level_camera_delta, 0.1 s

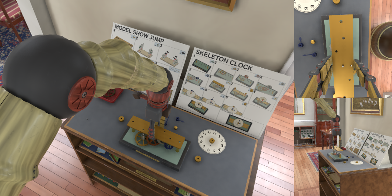R 44 762 473, 1 100 0, -45 1 -89, 53. Base. Camera 895, 1 77 64, 100 -1 0

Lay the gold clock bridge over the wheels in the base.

R500504500500500500490 B500500500
